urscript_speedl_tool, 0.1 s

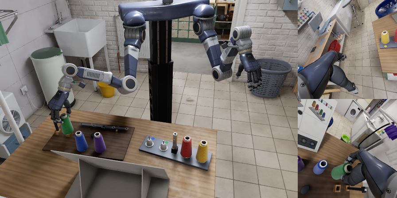R -439 702 868, 0 100 0, -51 0 -86, 36, tips 15 19 124, 24 70 126, 6 70 125, -10 40 59, -21 40 54. L 446 592 973, 0 100 0, -26 0 97, 96, tips 15 12 123, 21 -106 124, 4 -106 125, -13 -107 122, -28 -104 102. Base. Camera 1756, -2 57 82, 100 4 0

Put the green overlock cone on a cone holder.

speedl(in_tool([0.165, -0.076, -0.133, -0.01, 0.01, -0.13]), a=5) # right
rq_move(200) # right
set_thumb([0.000, 0.012, -0.001]) # right
set_index([0.000, 0.000, 0.000]) # right
set_middle([0.000, 0.000, 0.000]) # right
set_ring([0.001, 0.002, -0.017]) # right
set_little([-0.004, 0.010, -0.012]) # right
speedl(in_tool([0.000, 0.000, 0.000, 0.00, 0.00, 0.00]), a=5) # left
rq_move(0) # left
set_thumb([0.000, 0.000, 0.000]) # left
set_index([0.000, 0.000, 0.000]) # left
set_middle([0.000, 0.000, 0.000]) # left
set_ring([0.000, 0.000, 0.000]) # left
set_little([0.000, 0.000, 0.000]) # left
set_base([0.000, 0.000, 0.00])
